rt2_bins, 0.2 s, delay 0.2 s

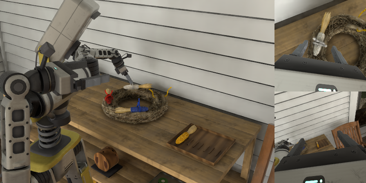R 337 -192 581, 48 87 -7, 87 -48 -4, 110. L -15 790 131, 39 30 -87, 61 -80 0, 80. Base. Camera 746 -832 864, -36 83 -42, 92 40 0

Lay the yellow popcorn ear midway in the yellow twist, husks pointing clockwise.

0 128 128 128 128 128 128 0 143 116 133 127 129 100 70 128 128 128
